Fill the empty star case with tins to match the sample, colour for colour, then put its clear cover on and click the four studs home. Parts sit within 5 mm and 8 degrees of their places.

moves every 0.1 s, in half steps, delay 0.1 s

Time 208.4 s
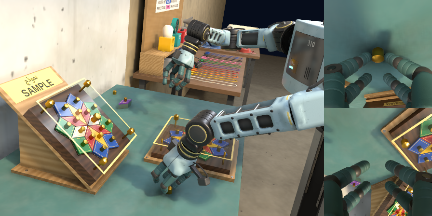C521 R518588539465590476557500418021t519481631i519518631m481519631r481481631e583552612 L515625433471591530429500430016t518516631i519484631m481483631r481516631e592539385

L502496500t500495498i500508497m500507498r500493497
L502474500i500508497r500494498
L502448500m500504499
L504420501
L507404505500502500500
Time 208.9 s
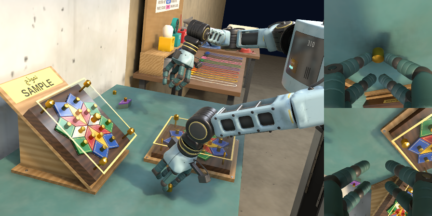C521 R518588538465591476557500418021t519481631i519518631m481519631r481481631e583552612 L515622433470591530429500430014t518515630i519485631m481490629r481508628e593538384

L524402518500510500500
L544414534500518500500
L570442553500528500500
L590468570500536500500e520488490
L601488577500542498500e515490493
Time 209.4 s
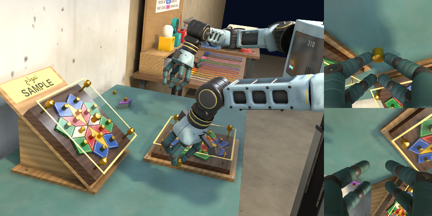C521 R518588539465590476557500418021t519481631i519518631m481519631r481481631e583552612 L521604437472590532424500435014t518515630i519485631m481491629r481508628e599533381

L606498583500544498500
L606500583500544498500
L606500583502544500500
L608498580502544498500
L603500577502542498500
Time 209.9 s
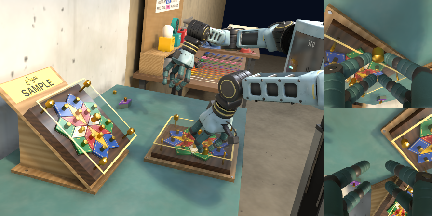C521 R518588539465591476557500418021t519481631i519518631m481519631r481481631e583552612 L542603454483591538408499460014t518515630i519485631m481491629r481508628e601532379

L586510564502536498500
L562522547502526500500
L536520527
hold
hold
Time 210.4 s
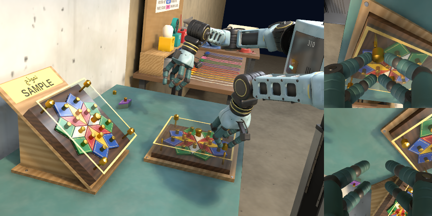C521 R518588539465590476557500418021t519481631i519518631m481519631r481481631e583552612 L558605466492591542402500482014t518515630i519485631m481491629r481508628e599533380

L504500501
hold
hold
L502504498
L502506498
L504508497
